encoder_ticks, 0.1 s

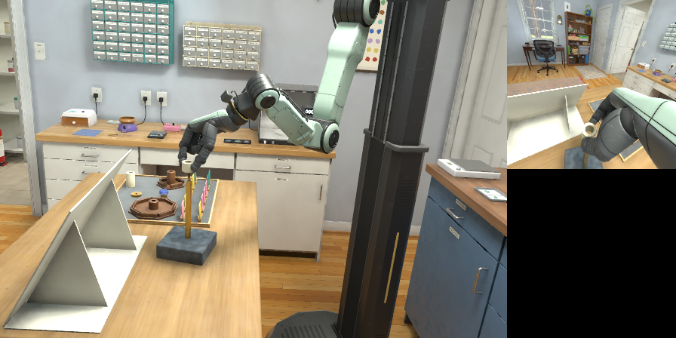R joints -40 13 110 -39 -96 89, 587 254 259, 38 28 -88, 60 -80 0, 13, tips 19 36 148, 20 81 150, 8 54 75, -13 51 67. Torso joints 829. Base. Camera 639 1329 601, -19 -93 -31, -98 18 6
1595,2197,3305,1608,955,3058,13,19,36,148,20,81,150,8,54,75,-13,51,67,829,0,0,2048

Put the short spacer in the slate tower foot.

1596,2187,3303,1617,967,3071,0,21,48,145,22,70,147,8,53,76,-13,51,67,829,0,0,2048
